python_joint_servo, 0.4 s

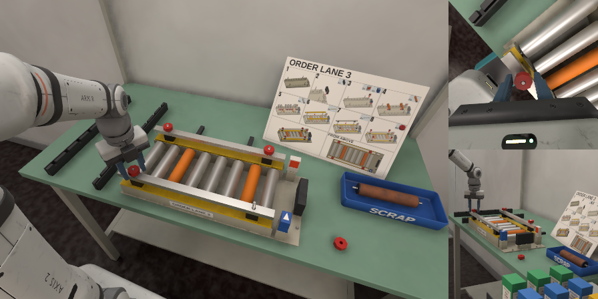R joints -25 -2 127 0 55 -37, 379 145 106, 0 0 -100, 88 -48 0, 39. Torso joints 387. Base. Camera 68 -235 616, 66 25 -71, 36 -93 1
arm.servo_j([-0.430, -0.028, 2.214, -0.003, 0.957, -0.644])
arm.gripper.move(0.039)
torso.move(0.387)
base.move(0.000, 0.000, 0.000)

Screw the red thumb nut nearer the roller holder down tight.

arm.servo_j([-0.428, -0.030, 2.215, -0.001, 0.956, -1.555])
